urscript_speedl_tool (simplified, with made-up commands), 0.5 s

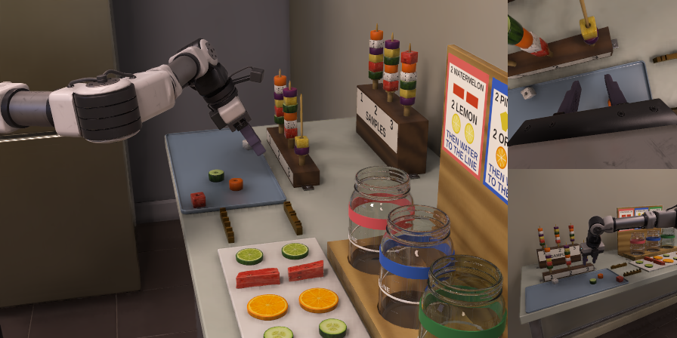R -14 558 1459, 50 86 9, 18 0 -98, 44. Base. Camera 643, -1 39 92, 100 4 0

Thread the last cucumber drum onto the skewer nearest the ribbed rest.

speedl(in_tool([-0.153, -0.038, -0.033, 0.00, 0.00, 0.00]), a=5)
rq_move(152)
set_base([0.000, 0.000, 0.000])
